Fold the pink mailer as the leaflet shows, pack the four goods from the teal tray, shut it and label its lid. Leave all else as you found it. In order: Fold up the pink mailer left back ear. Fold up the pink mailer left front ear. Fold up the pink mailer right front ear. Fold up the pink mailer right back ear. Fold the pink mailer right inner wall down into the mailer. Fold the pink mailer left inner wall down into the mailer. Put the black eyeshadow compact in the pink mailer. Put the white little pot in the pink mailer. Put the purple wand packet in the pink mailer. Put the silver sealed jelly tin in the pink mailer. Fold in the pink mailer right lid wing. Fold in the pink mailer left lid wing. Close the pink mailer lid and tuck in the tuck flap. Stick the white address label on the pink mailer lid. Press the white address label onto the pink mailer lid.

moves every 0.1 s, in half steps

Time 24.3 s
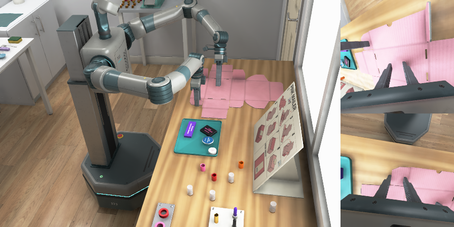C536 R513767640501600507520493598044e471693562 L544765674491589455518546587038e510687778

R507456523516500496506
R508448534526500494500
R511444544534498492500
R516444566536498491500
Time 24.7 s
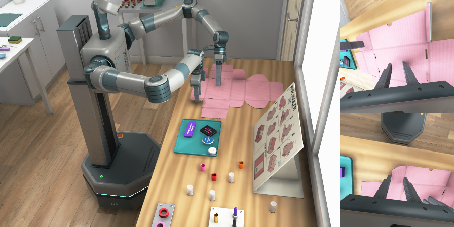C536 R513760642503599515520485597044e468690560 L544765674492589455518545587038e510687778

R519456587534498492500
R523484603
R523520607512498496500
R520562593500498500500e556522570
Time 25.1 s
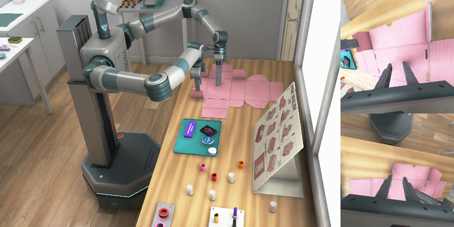C536 R516751655506596526519473594038e471689564 L544765675492589455519546587038e510687777

R516594568490500503500
R510604533486500503500
R504566516489500501500
R499532507493500499500
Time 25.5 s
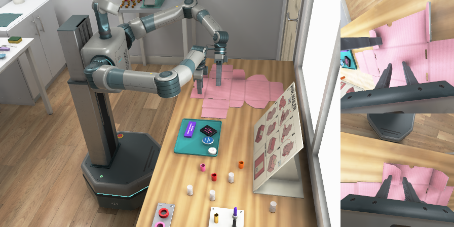C536 R518764663503598520519479596040e479693573 L544765675491589455518546587037e510687778

R498510501
R498470492
R495432482498502501500
R488398468496510502500
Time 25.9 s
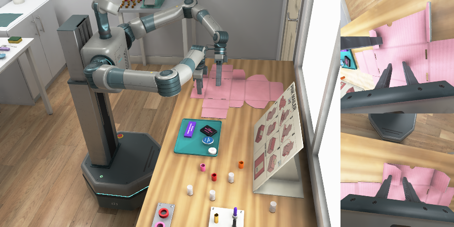C536 R518762663504598518520481596040e479692574 L544765675491589455518546587038e510687778

R479390459493526504500e472424485
R468416463490554507500e471422488
R456450471491582509500
R448480482492602511500
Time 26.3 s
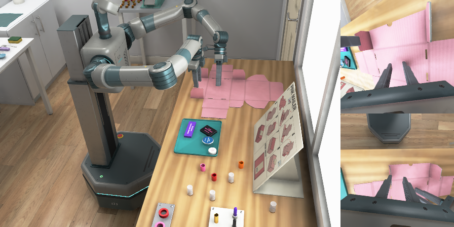C536 R513748657505599513542486590040e474680572 L544765675492589455518546587038e510687778

R445492485493612513500
R444498488493616513500e486452507
R444498488493618513500e488452511
R443498489493618513500e486450512
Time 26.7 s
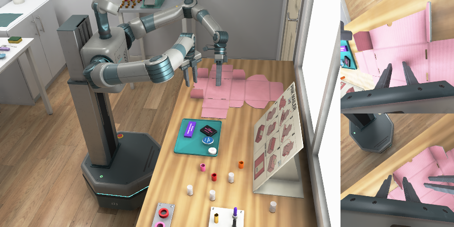C536 R505747655505600506587493549040e471672572 L544765675492589455518546587038e510687778

R441502490492616511500e488454511
R442518491494604510500e492466511
R445534494495586507500
R462534495496556506500
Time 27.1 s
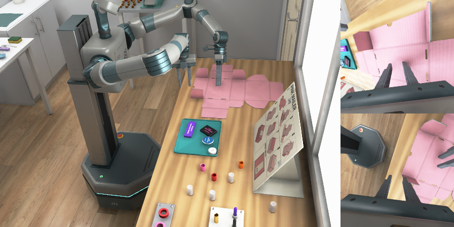C536 R496749654502600501600499494040e470666574 L544765675492589455518546587038e510687778

R479522497
hold
R497502499500504500500
R499500498500502500500
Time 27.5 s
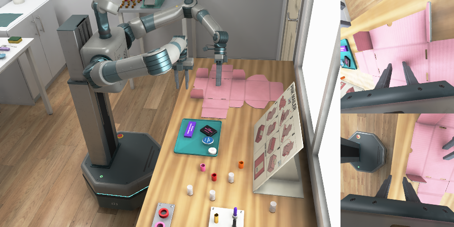C536 R493752654500600500598500481040e470666574 L544765675491589455518546587038e510687778

R499500498
hold
R502504499500500500460
R512522501 L491528496
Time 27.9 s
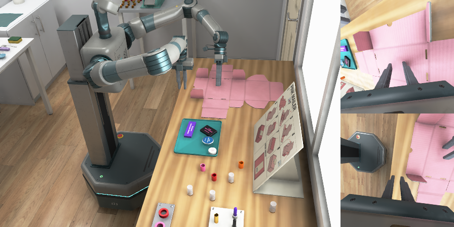C536 R493752654500600500598500480005e470666574 L544765675492589455518546587038e510687778

R522542500 L489528496
R529554499500502500500
R531552495
R533532494
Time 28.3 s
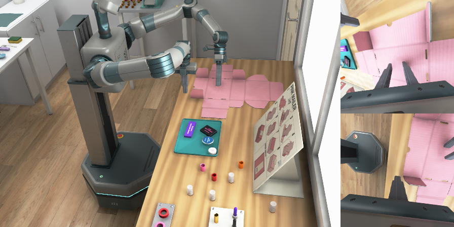C536 R497760654500600500598500480000e473670575 L544765675492589455518546587038e510687778

R535510494
R537482493501500502500
R538466492503500505500
R544454489502500508500e498490505
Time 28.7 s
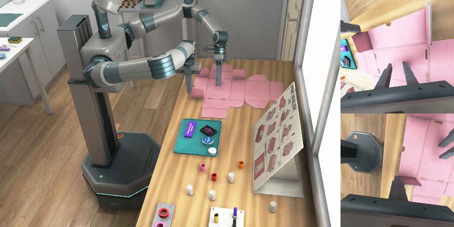C536 R503757653498600500598502480000e474672575 L544765675492589455518546587038e510687778

R558450486503500510500e501490511
R573454485503500510500
R584460484504500512500
R588474484503500510500
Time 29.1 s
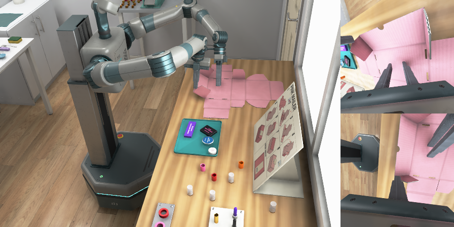C536 R512749651490600502597510480000e474671578 L544765674493589454518546587038e510687778

R588492484503500510500 L487528497
R576510486
R562524489502500504500
R538526492
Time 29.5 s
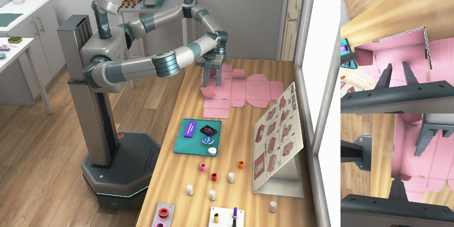C536 R524748649486599502597514480000e478674582 L544765674493589454518546587038e510687778

R518522495
R497502499500500496500
R485478501499500494500
R487456502499500489500
